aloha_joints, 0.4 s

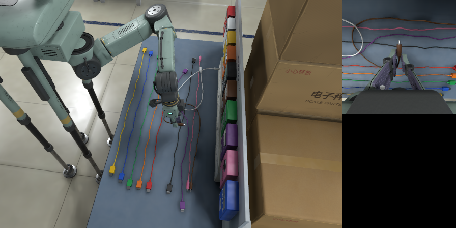R joints -39 106 81 119 -101 -88 -82, 635 -159 99, 13 0 -99, 1 -100 0, 11. Torso joints 611. Base. Camera 693 -717 975, -8 56 -82, 99 14 0
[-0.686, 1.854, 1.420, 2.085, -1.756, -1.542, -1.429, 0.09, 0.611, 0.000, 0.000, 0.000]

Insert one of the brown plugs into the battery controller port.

[-0.427, 1.827, 1.503, 1.784, -1.697, -1.548, -1.376, 0.00, 0.611, 0.000, 0.000, 0.000]
